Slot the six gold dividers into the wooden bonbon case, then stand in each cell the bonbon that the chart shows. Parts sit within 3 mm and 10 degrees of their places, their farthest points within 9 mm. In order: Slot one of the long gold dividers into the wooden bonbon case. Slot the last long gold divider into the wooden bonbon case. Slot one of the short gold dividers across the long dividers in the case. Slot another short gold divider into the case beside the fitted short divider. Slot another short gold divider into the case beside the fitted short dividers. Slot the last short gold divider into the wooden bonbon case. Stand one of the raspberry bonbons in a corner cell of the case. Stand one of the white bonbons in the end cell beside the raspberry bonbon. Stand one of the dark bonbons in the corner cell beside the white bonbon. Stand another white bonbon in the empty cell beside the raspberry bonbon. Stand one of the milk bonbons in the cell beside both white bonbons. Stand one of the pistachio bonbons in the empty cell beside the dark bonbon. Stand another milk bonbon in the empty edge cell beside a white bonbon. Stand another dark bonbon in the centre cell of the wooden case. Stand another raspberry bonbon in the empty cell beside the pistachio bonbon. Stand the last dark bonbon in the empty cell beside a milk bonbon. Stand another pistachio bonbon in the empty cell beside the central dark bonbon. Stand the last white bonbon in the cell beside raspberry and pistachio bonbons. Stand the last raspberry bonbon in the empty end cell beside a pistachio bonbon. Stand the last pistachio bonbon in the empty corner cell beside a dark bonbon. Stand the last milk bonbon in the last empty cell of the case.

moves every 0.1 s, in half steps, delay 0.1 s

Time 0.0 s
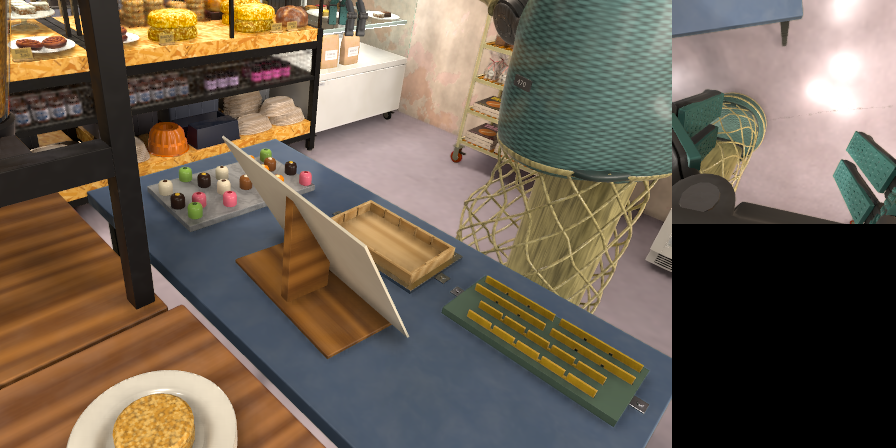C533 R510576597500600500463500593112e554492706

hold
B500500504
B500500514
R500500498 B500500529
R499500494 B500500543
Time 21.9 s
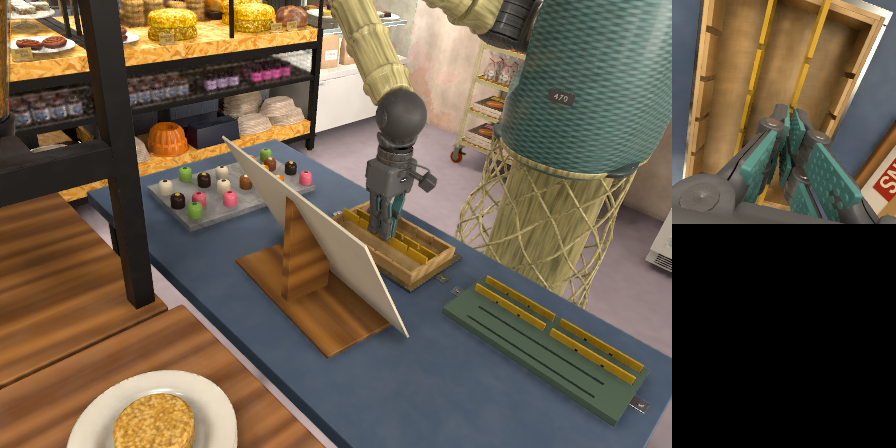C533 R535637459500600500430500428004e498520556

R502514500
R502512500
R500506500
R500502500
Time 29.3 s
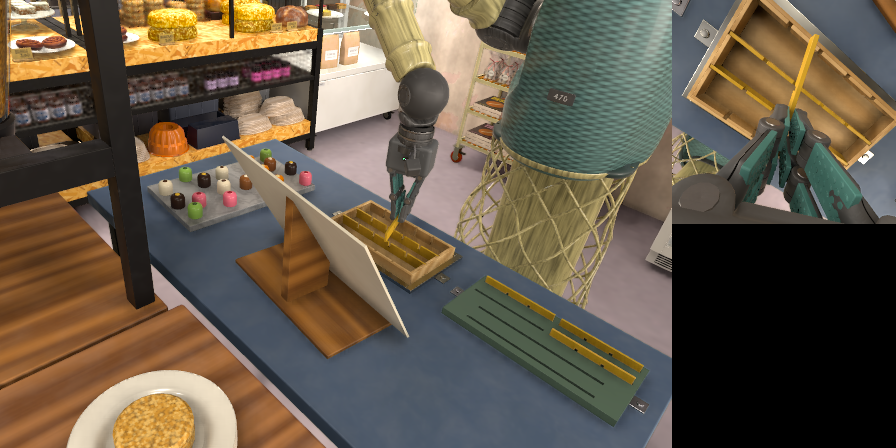C533 R542628465500600499409500542003e506501557

R458512545500536502500e489496543
R465520540500534500500
R477526525502524500500
R491526511502512500500
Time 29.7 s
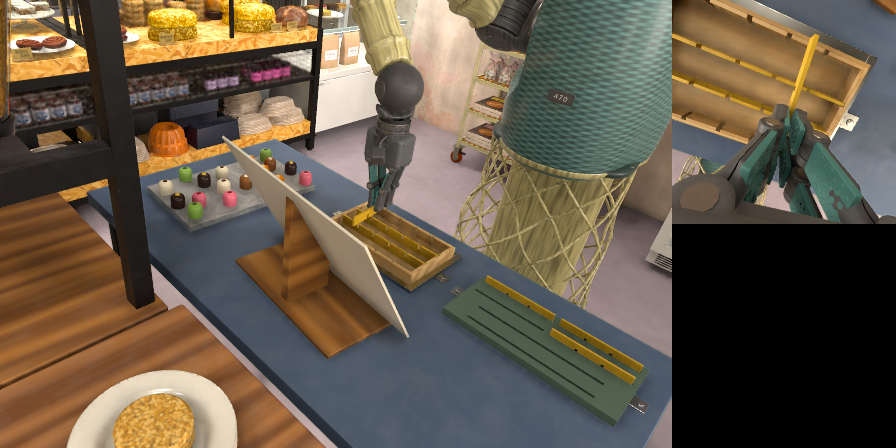C533 R533630475500600499424500566003e503500566

R498518500
hold
R502498500
hold
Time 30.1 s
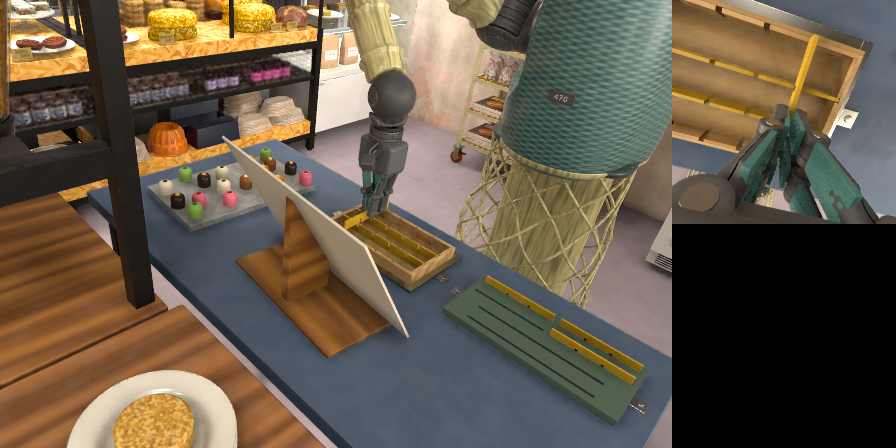C533 R532634476500600500428499569003e503501565

hold
hold
R500504500
R500506500
R500508500
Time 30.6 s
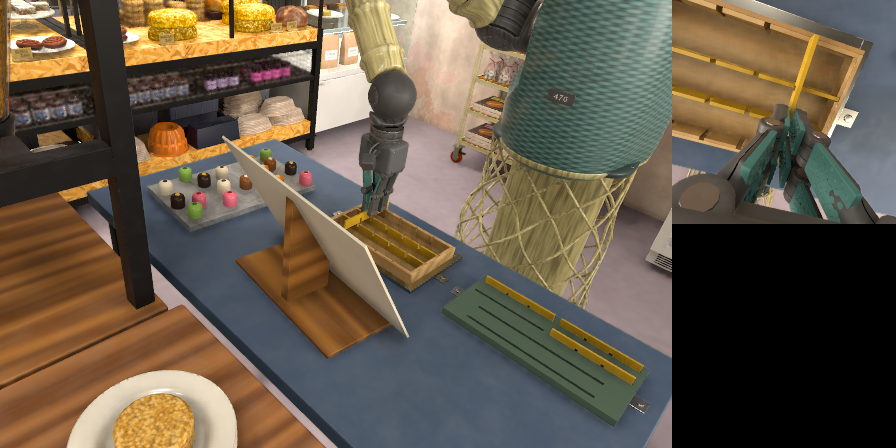C533 R532634476500600500428500569003e503501565

R500508498
hold
hold
hold
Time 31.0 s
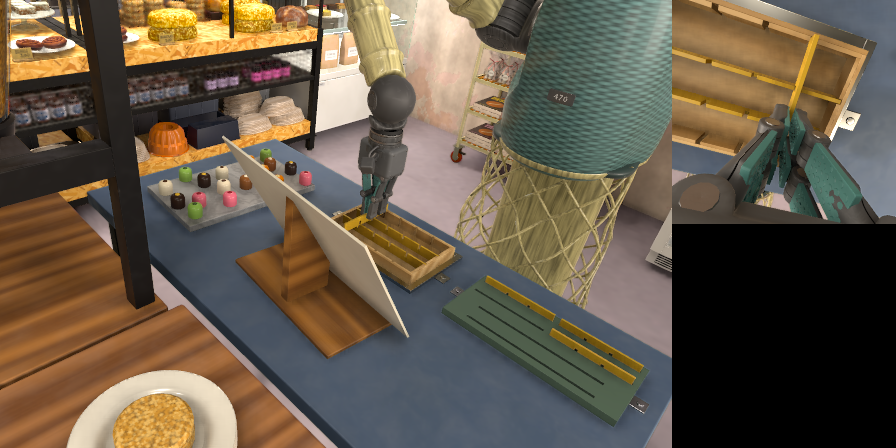C533 R531636476499600500428499570003e503502564

hold
R500502500
R500506500e496508501
R500510500e494510499
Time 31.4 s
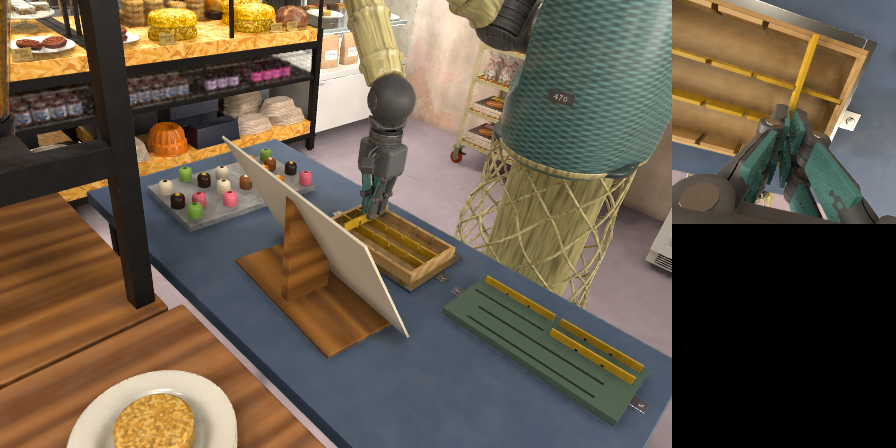C533 R531636476499600500428500569003e503502564

R500512500
R502514500
R502514500500500500500
R502514500
